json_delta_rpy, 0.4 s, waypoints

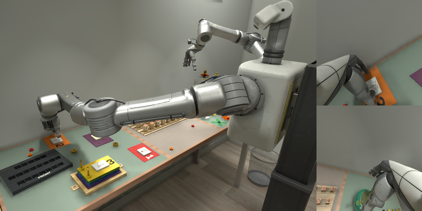R 602 -304 318, 0 0 -100, 87 -49 0, 104, tips 9 -10 133, 25 112 135, 7 113 135, -11 113 131. L 809 475 41, -1 -14 -99, -100 9 0, 33, tips 14 -17 125, 16 -86 127, 7 -47 80, -11 -44 71. Base. Camera -161 834 569, 62 -70 -36, -73 -68 5

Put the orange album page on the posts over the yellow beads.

{"right": {"position": {"x": -0.2, "y": -0.2, "z": 0.1}}, "left": {"position": {"x": 0.3, "y": 0.1, "z": -4.6}, "rotation": {"roll": 0.1, "pitch": -0.3, "yaw": 0.0}, "grip": 0.35, "thumb": {"thumb_x": -0.3, "thumb_y": 2.5, "thumb_z": 2.0}, "index": {"index_x": -0.1, "index_y": -1.7, "index_z": 1.2}, "middle": {"middle_x": -0.1, "middle_y": 0.1, "middle_z": 0.4}, "ring": {"ring_x": 0.0, "ring_y": 0.0, "ring_z": 0.1}}, "base": {"forward": 0.0, "left": -0.1, "turn_left": 0.0}}
